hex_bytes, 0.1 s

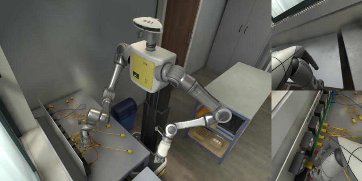R -301 968 656, 1 74 -68, -57 56 60, 14, tips 15 29 134, 16 72 135, 7 48 71, -11 45 63. L 182 1028 611, -17 98 6, 30 0 95, 18, tips 15 -27 135, 16 -75 136, 7 -47 80, -11 -43 72. Base. Camera 1146, 3 61 79, 100 -4 0

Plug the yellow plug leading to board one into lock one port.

7997CF7F782F76F736D1E8008008008037F48058008067F18017FD820800800800800800800D42800800800800800800800800800800800800800800800
